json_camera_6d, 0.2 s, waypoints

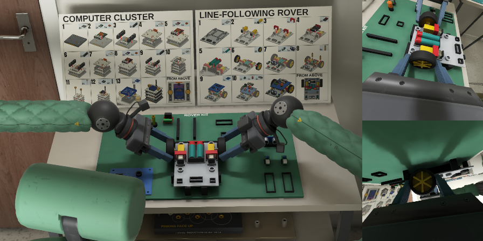R 120 76 1687, -78 48 41, -2 63 -77, 63. L -36 80 1694, 83 44 34, -2 64 -77, 63. Camera 1190, -4 -77 -64
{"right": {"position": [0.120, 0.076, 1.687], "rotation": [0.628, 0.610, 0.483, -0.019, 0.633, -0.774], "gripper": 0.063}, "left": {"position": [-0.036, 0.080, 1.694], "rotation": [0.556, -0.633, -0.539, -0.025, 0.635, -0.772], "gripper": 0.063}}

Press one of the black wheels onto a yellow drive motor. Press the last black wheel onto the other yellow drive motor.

{"right": {"position": [0.105, 0.077, 1.689], "rotation": [0.617, 0.617, 0.490, -0.017, 0.632, -0.774], "gripper": 0.053}, "left": {"position": [-0.024, 0.081, 1.693], "rotation": [0.534, -0.648, -0.543, -0.017, 0.634, -0.773], "gripper": 0.053}}
